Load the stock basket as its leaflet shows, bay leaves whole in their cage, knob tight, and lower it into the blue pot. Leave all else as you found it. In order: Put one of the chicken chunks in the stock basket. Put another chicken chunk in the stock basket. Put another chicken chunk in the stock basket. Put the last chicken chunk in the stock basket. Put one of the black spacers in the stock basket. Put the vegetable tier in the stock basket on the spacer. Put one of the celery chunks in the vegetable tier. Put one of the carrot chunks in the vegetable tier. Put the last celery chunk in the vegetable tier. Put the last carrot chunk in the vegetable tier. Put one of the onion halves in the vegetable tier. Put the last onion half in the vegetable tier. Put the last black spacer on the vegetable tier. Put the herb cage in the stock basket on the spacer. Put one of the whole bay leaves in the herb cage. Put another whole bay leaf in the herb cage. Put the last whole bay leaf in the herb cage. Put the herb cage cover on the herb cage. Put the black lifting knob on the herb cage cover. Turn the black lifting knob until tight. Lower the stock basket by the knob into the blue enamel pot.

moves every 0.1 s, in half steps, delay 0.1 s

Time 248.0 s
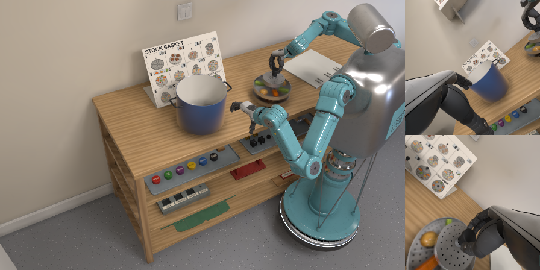C545 R600776651500600500464500593029t516524624i524568625m506569624e661725679 L546758533480594528555534424096t515512623i521394624m504394625e607778492

R503502500500608497500e457480424
R503504500500608500500e461476422
R504502499500600500500e472478432
R503502500500560500500
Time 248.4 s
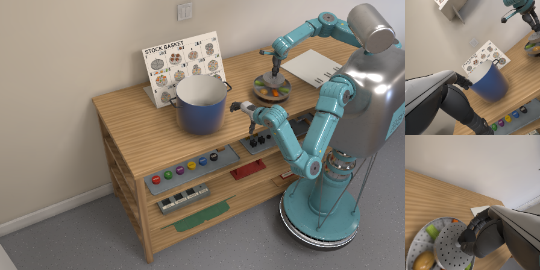C545 R600776652500600500542500591029t516524624i524568625m506568624e651720663 L546757533480594528555534424096t515512623i521394624m504394625e607778492

R503502500500522500500t500519495i499491498
hold
hold
Rt500513497i499494499m500496499
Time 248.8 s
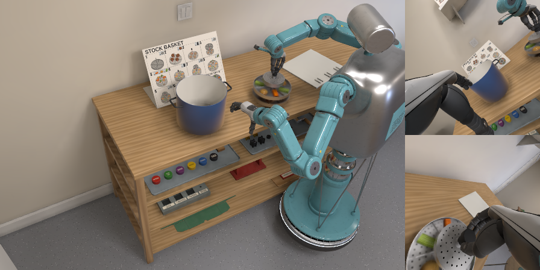C545 R600776652500600500565500576029t516524624i524568625m506568624e649719658 L546758533480594528555534424096t515512623i521394624m504394625e607778492

Rt500504500i500498500m500499500
Rt500499500i500501500m500501500
Rt500499500i500502500
Rt500499500i500502500m500502500
Rt500499500i500503500m500503500
R500500500t500496499i500505500m500505500
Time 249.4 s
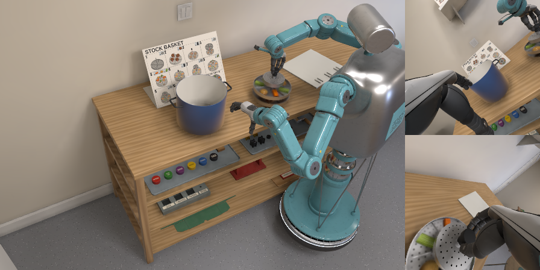C545 R600777652500600500565500576034t516520625i524570625m506570624e649719658 L547758533480594528555534424096t515512623i521394624m504394625e607778492

Rt499496499
Rt499498500m500503501
Rt499500500
Ri500501500
Rt500501500
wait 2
R500500500500490500500
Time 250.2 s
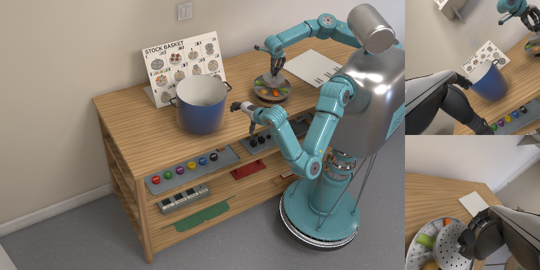C545 R600777652500600500565500576042t515518624i524575625m506575625e649719658 L547758533480594528555534424096t515512623i521394624m504394625e607778492

R500502500500450500500e514496531
R498500501500410500500e526498557
R500500500500392500500
R500500500500390500500e542498572
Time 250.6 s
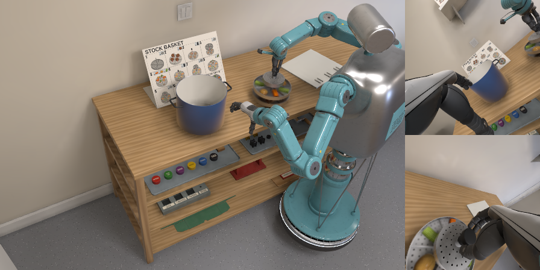C545 R600777652500600500535500594042t515518624i524575625m506575625e652719664 L546758533480594528555534424096t515512623i521394624m504394625e607778492

R500498500500392500500
R501500502499392498500
R501500502499390498500e569488572
R502502499500390500500
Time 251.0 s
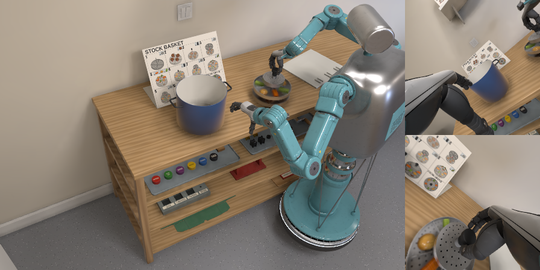C545 R600777652500600500456500590041t515518624i524575625m506575625e662717680 L546758533480594528555534424096t515512623i521394624m504394625e607779492

R502502499500390500500
R500502500499392498500e570514556
R500500503497398500500
R500500503497406500500
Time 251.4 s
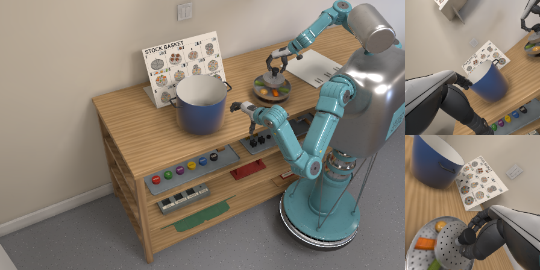C545 R600777651501600501404500529041t515518624i524575625m506575625e677718693 L547758534480594528555534424096t515512623i521394624m504394625e607778492

R498502501497412500500
R497500500497416500500
R498502501499418498500e496528501
R498500501500418500500
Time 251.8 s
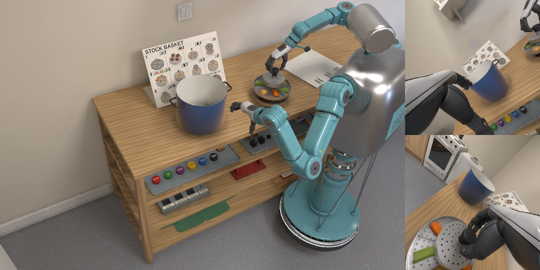C545 R600777651500600500407500463041t515518624i524575625m506575625e684723698 L547758533480594528555534424096t515512623i521394624m504394625e607778492

R500500500500416500500e468536485
R500502500500410500500
R497502500500400500500
R499502498500392500500
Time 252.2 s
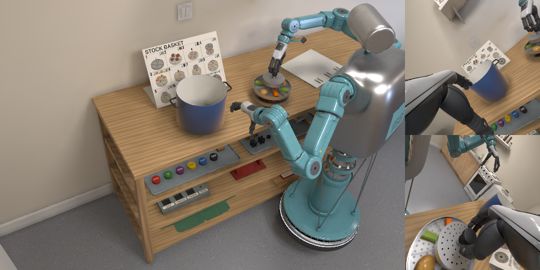C545 R600777652500600500446500416041t515518624i524575625m506575625e678730695 L547758534480594528555534424096t515512623i521394624m504394625e607778492

R499500498502388499500e409500418
R502500499502408499500
R502498499502452499500
hold
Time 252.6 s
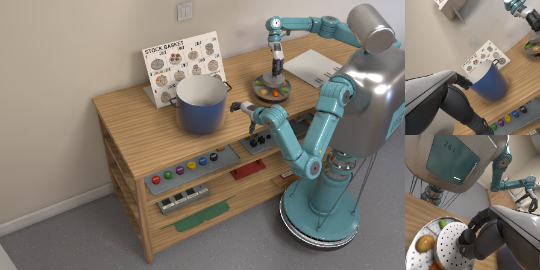C545 R600777651500600499519499402041t515518624i524575625m506575625e661733680 L546758533480594528555534424096t515512623i521394624m504394625e607778492

hold
hold
hold
Rt500502500i500498500m500498500
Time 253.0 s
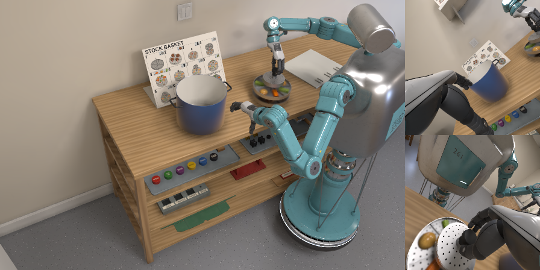C545 R600777651500600500525499403041t515518624i524575625m506575625e660732678 L547758533480594528555534424096t515512623i521394624m504394625e607778492

Rt500505500i500495500m500495500
Rm500495500
Rt500504500i500495500m500495500
Rt500499500i500498500m500499500
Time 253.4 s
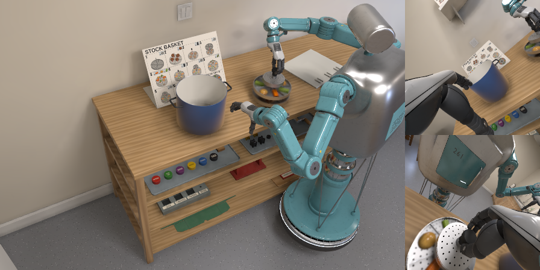C545 R600777651500600500524500403034t515522624i524571625m506571625e660732678 L547758533480594528555534424096t515512623i521394624m504394625e607778492

Rt500509498i499497499m500496498
Rt501521495i498492498m500491497
Rt503529491i498487497m500487495
Ri499488497
Ri499486496m499485495
R500500500500504500500t502521494i499490497m499488496
R500502500501542502500t501516496i499493498m500491497
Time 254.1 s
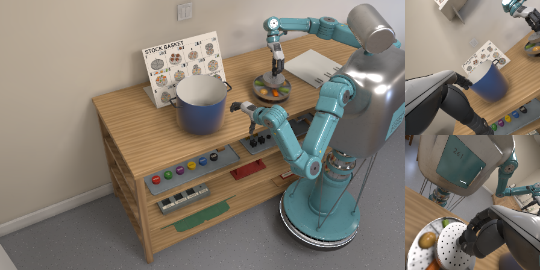C545 R600777652501600500524500403028t515525624i524568625m506569625e660732678 L547758533480594528555534424096t515512623i521394624m504394625e607778492

R498502501501586502500t501514497m500492498e570500574
R500502503500610500500i499494499
R500502503498614501500t500516496i498493498
R500502503498604501500t501517496i498492498m500491497e572462549
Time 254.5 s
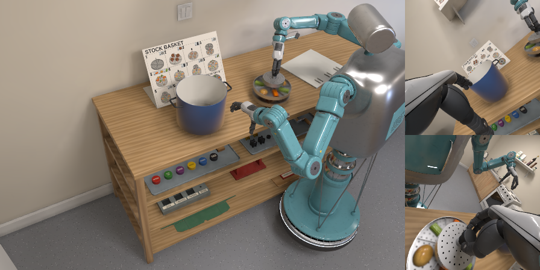C545 R600777651501600501463501407029t516524624i524569625m506569625e672732690 L547758533480594528555534424096t515512623i521394624m504394625e607778492

R500502503498592501500e551440527
R500502503498586501500
R500502503498582501500
R500502503500580500500e507458496
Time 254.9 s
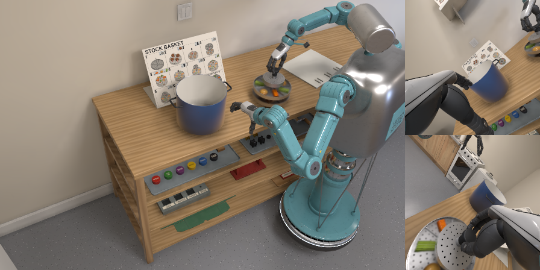C545 R600777651500600500413500451029t515524624i524568625m506569625e683721697 L547758533480594528555534424096t515512623i521394624m504394625e607778492

R501502502502584499500e490502495
R500502503502596499500e476520491
R501502504500606500500
R500502503501612502500
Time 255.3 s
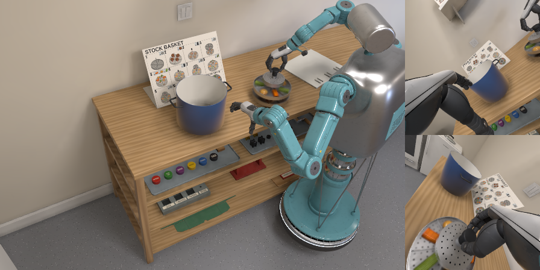C545 R600777651501600499401501514029t515525624i524569625m506570625e681719696 L546758533480594528555534424096t515512623i521394624m504394625e608778492

R500502503503616500500e426490443
R501502502502616499500e420484427
R501502502502616499500
R503502503503616500500
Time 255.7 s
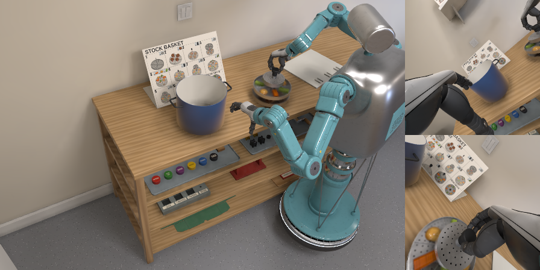C545 R600777651500600499445501583029t516525624i524569625m506569625e667717684 L546758533480594528555534424096t515512623i521394624m504394625e607778492

R503502503502614499500
R501502502502614499500e449524427
R503502500502614499500t500516495e457502424
R503502500502614499500e464484420
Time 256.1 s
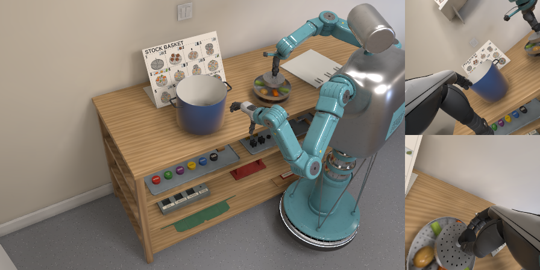C545 R600777652500600500526500596029t516524624i524569625m506569625e654721669 L546758533480594528555534424096t515512623i521394624m504394625e607778492

R503502500500600500500e472482429
R502500499501556502500t500520495m499490497
R500500497501518502500t500522494i499490498m499489496
hold
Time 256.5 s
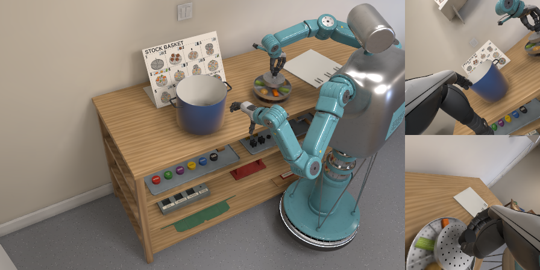C545 R600777652500600500575499567029t516524624i524568625m506569625e648718655 L546758534480594528555534424096t515512623i521394624m504394625e607778492

hold
Rt500521494
Rt500513497i499495499m500494498
Rt500502500i500499500m500499500
R500500500t500499500i500501500m500501500
Rt500499500i500501500m500501500
R500502500t500499500i500502500m500502500
Rt500498500i500503500m500502500
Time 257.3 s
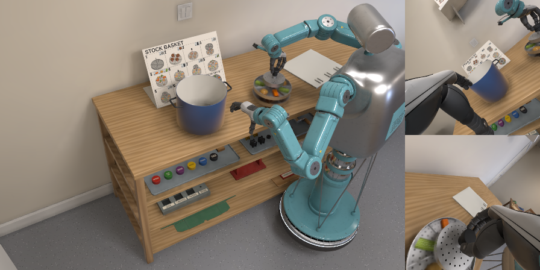C545 R600777652500600501575499566033t516522624i524570625m506570625e648718655 L547758533480594528555534424096t515512623i521394624m504394625e607778492

Rt499496500i500505500m500504500
Rt499496500m500504500
Rt499498500
Ri499501500
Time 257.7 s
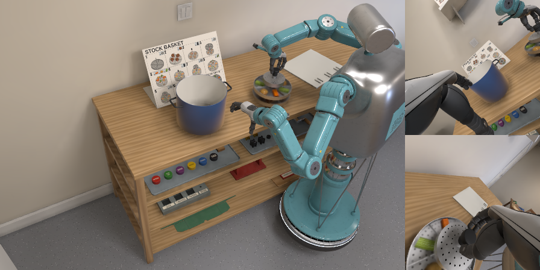C545 R600777652500600500575500567041t515518624i525575625m506575626e648718655 L547758533480594528555534424096t515512623i521394624m504394625e607778492

hold
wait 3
R500500500500484500500
R500500500499442498500e516500539
R500500500499406498500e524508564
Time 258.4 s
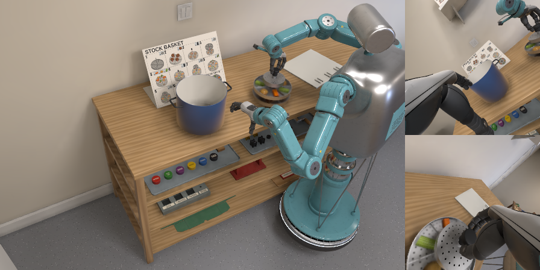C545 R600777652500600500567500574042t515518624i524575625m506575626e649718656 L546758533480594528555534424096t515512623i521394624m504394625e607778492

R500500500500392500500
R500500500498392501500e539498572
R500498500500392500500
R500500500500392500500
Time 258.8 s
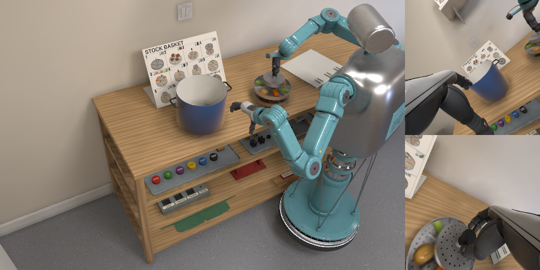C545 R600777652500600500495500600042t515518624i524575625m506575626e655718670 L547758533480594528555534424096t515512623i521394624m504394625e607778492

R500500500500392500500
R502500499499392498500e572492573
R503502500499392498500
R501502502499392498500
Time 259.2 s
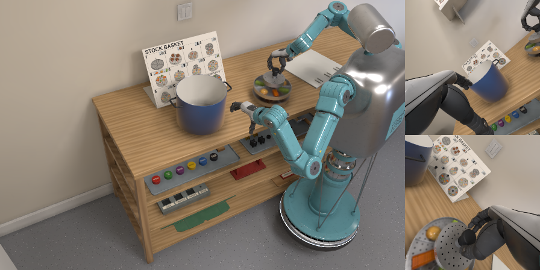C545 R600777652500600501424500565042t515518624i524575625m506575626e668716685 L546757534480594528555534424096t515512623i521394624m504394625e607778493

R501502502499394498500e566518551
R498500501497398500500
R498500501497406500500
R498500501497414500500
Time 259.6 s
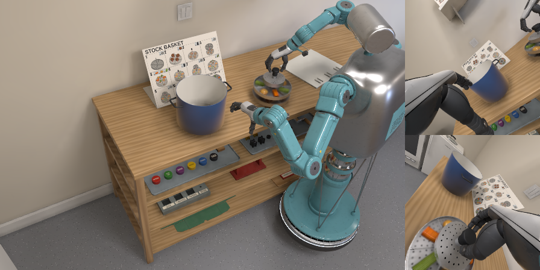C545 R600777652500600501400501493042t515518624i524575625m506575626e681719696 L547758533480594528555534424096t515512623i521394624m504394625e607778492

R498500501497418500500
R497502500499418498500
R498502501500414500500e475566490
R500502500500404500500
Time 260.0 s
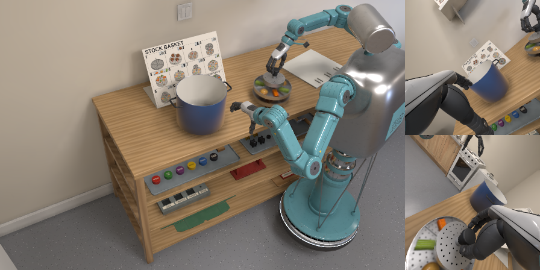C545 R600777652501600501422501437042t515518624i524575625m506575626e683726698 L547758533480594528555534424096t515512623i521394624m504394625e607778492

R500502500500396500500
R499500498500390500500
R500500497500396500500
R500500497502434499500
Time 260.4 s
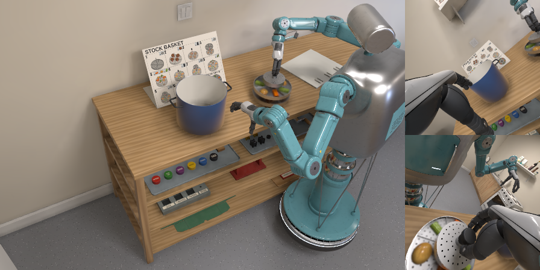C545 R600777652500600499488499401042t515518624i524575625m506575626e671736690 L547758533480594528555534424096t515512623i521394624m504394625e607778492

R500500500502476499500
hold
R501500502
Rt500503500i500497500m500497500
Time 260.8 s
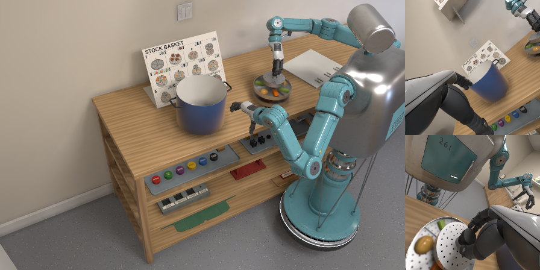C545 R600777652500600499507499400042t515518624i524575625m506575626e664736683 L547758534480594528555534424096t515512623i521394624m504394625e607778492

Rt500505500i500495500m500495500
Rt500505500i500495500m501495500
Rt500504500i500495500m501495500
Rt500502500i500499500m500499500
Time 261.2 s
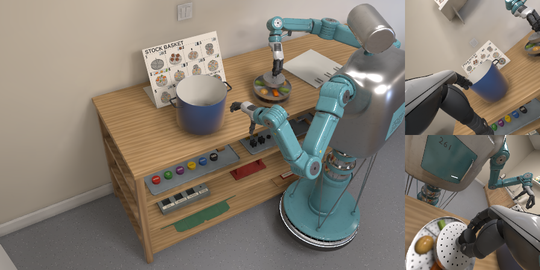C545 R600777652500600499507499400033t515522624i524570626m506571626e664736683 L547758534480594528555534424096t515512623i521394624m504394625e607778492

Rt501513497i499494498m499495497
Rt502524493i499489497m499490496
Rt502526492i499488497m500489496
Rt503526492i499487497m500488496
hold
R500500500500508500500t502525493
R500500500503546500500t502523493i498488497m500489497e537498536
